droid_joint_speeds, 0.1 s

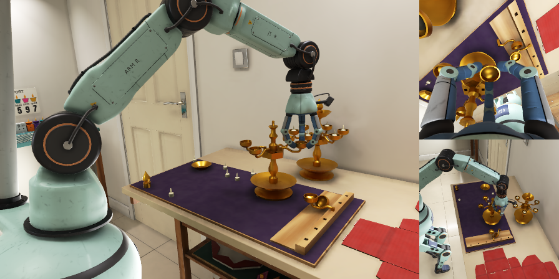R joints 28 34 73 3 64 132, 512 -284 180, 1 -3 -100, -95 -31 0, 32, tips 0 -22 146, 21 13 146, -22 13 146. Torso joints 245. Base. Camera -299 -571 418, 76 60 -25, 60 -79 -6

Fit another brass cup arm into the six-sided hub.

[0.00, 0.00, 0.00, 0.00, 0.00, 0.04, 0.88, 0.000, -0.029, 0.013, 0.040, 0.011, 0.020, -0.039, 0.023, 0.023, 0.000, 0.000, 0.000, 0.00]
